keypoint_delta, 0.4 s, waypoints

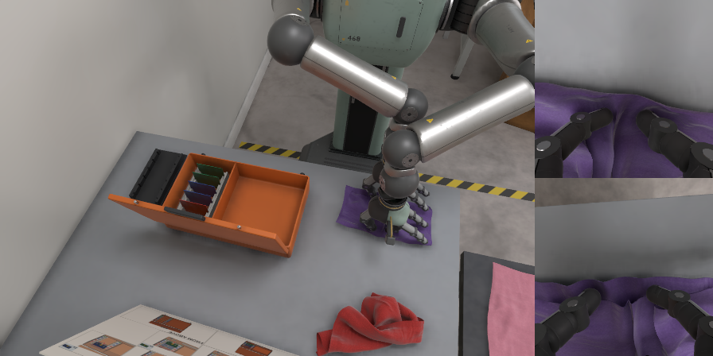R 245 877 509, 2 100 -3, 96 -3 -27, 40, tips 0 -30 145, 23 102 129, 0 28 146, -23 102 129. L 220 878 415, 2 100 2, -97 2 23, 20, tips 0 20 144, 23 -102 129, 0 -17 146, -23 -102 129. Base. Camera 896, -7 83 55, 100 9 0

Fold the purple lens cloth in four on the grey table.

R501504501514500494484502503t500509498i500497502m500488497r500497503 L501503499518501496483501504t500493499i500508507m500510497r500511509
